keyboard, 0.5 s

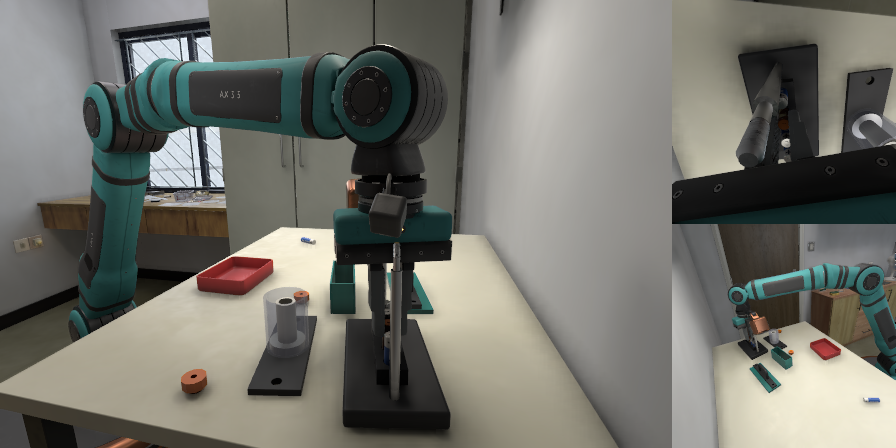R 53 182 338, 0 100 0, -100 0 -6, 12. Camera 1090, 0 22 98, 100 2 0

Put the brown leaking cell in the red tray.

> a1 r43 w1 x5
